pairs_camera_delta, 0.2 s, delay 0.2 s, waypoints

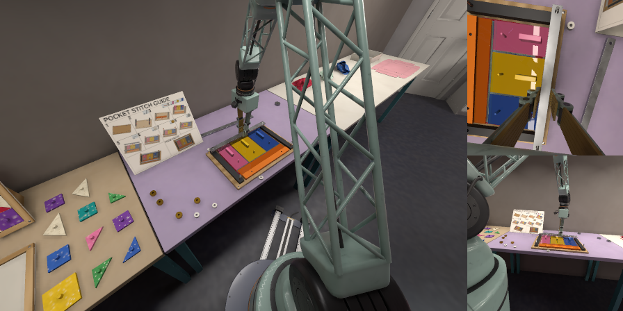R 54 -143 990, 0 67 74, -61 -58 53, 25. Base. Head -13 48. Camera 705, 0 -67 -74

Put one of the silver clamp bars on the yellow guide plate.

position x=+0 y=+8 z=+8 grip=-25 | base forward=+0 left=+0 turn_left=+0.0 | head pan=+0.4 tilt=+0.1
